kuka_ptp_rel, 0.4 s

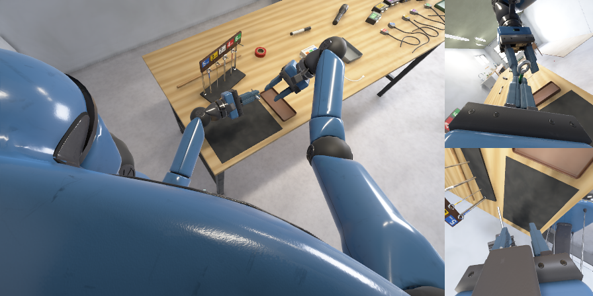R joints -15 48 58 37 -108 30, 615 60 187, -24 53 -81, -14 -85 -51, 44. L joints 7 -5 104 85 -47 51, 575 116 190, 77 -64 4, -39 -53 -75, 4. Torso joints 671. Camera 84 25 772, 37 17 -91, 42 -91 0

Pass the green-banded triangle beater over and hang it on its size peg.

R: PTP_REL {A1 2.63, A2 -2.16, A3 5.04, A4 -5.18, A5 -0.01, A6 0.98}
L: PTP_REL {A1 -3.16, A2 6.14, A3 -8.55, A4 4.22, A5 16.58, A6 4.17}
L: GRIP(0.4)
